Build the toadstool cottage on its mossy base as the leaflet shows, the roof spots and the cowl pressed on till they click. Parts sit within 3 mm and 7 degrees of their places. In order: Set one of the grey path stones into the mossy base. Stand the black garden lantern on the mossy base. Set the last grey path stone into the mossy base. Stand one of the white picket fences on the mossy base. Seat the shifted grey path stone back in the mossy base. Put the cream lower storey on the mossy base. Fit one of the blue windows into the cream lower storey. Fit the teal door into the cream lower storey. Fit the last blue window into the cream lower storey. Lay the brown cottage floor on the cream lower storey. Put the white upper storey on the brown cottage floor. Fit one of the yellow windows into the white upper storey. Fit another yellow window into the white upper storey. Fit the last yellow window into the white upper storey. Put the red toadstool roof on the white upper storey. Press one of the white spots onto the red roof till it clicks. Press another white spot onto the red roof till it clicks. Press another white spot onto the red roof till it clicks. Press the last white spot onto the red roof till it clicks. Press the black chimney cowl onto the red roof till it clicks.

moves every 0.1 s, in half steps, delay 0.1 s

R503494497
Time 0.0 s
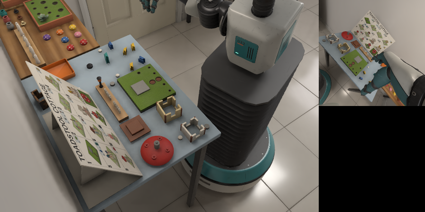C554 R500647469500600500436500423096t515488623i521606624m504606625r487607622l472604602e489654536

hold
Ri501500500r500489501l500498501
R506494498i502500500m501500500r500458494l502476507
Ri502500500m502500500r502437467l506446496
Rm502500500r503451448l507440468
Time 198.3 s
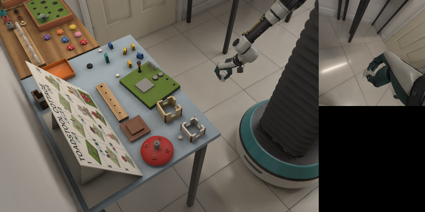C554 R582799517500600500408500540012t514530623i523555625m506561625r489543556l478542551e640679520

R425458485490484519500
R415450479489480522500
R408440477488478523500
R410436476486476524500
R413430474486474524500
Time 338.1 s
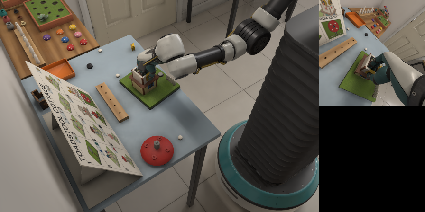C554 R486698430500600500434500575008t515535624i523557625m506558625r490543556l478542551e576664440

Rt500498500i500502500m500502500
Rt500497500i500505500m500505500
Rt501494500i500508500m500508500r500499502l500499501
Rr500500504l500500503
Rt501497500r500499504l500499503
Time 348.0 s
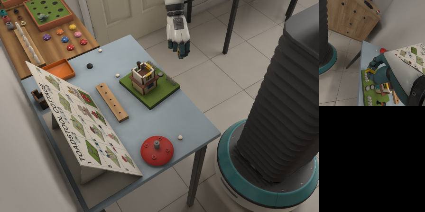C554 R517685446499600500516500401008t515536624i524558625m506559625r489543555l478542551e574650515

R498498501 B497471527
B497466531
B496462535
B496459539
B496456542
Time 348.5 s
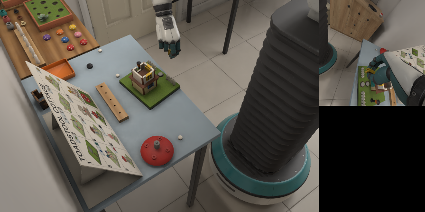C554 R509685447500600500525500403008t515536624i524558625m506559625r489543555l478542551e559650521

B497454544
B497452545
B496451547
B496451546
B496452546
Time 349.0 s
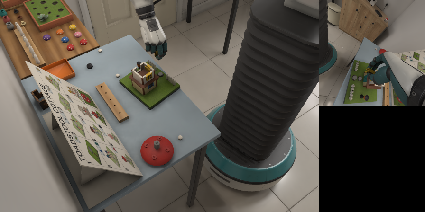C554 R494685445500600500542500409008t515536624i524558625m506559625r489543555l478542551e534650527

B496454544
B496457541
B497459538
B497463535
B497467532
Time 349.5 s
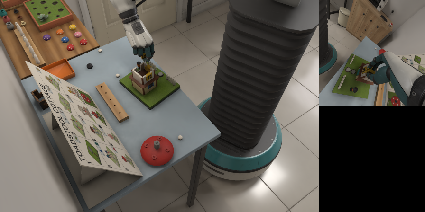C554 R484685443500600499554500416008t515536624i524558625m506559625r489543555l478542551e509650528

B497472527
B498477522
B498483516
Rt504522491i497486495 B499489511
B499495505
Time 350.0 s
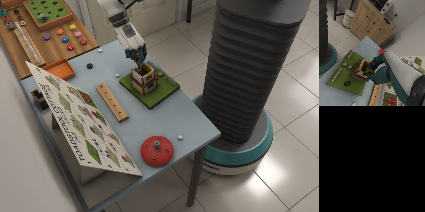C554 R476685440500600500562500421008t515536624i524558625m506559625r489543555l478542551e494650527

hold
hold
hold
hold
hold
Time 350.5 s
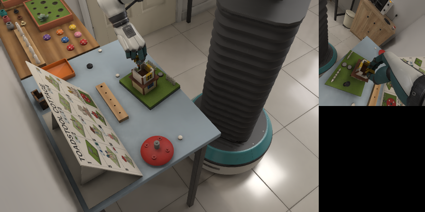C554 R477685439500600500562500421008t515536624i524558626m506559625r489543555l478542551e493650527

hold
hold
hold
R503502503
R502508506500502500500
R501516507
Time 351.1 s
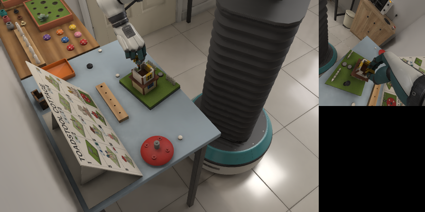C554 R476685439500600500562500421008t515536624i524558626m506559625r489543555l478542551e493650528

R503518503
R503514500
hold
hold
hold
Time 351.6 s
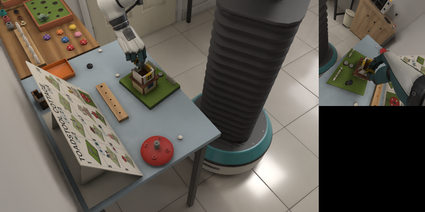C554 R476689440500600500561500421008t515536624i524558626m506559625r489543555l478542551e494651529

hold
R502498496503498500500
R503502495
R503506495
R502508499
R502510499
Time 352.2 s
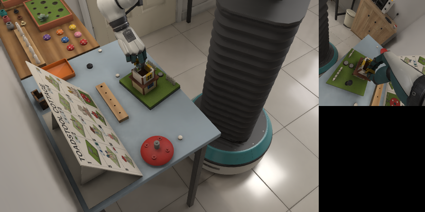C554 R476690440500600501562501421008t515536624i524558626m506559625r489543555l478542551e495653526

R503510500
R503510500
R503510500
R502510499
R500510500
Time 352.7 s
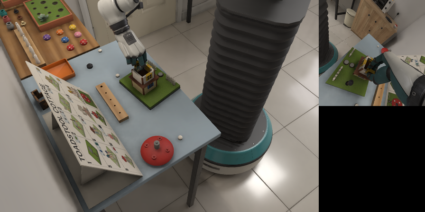C554 R476693440500600501562501421008t515536624i524558626m506559625r489543555l478542551e496655526

R500512500
R503510500
R503510500
R503510500
R503510500
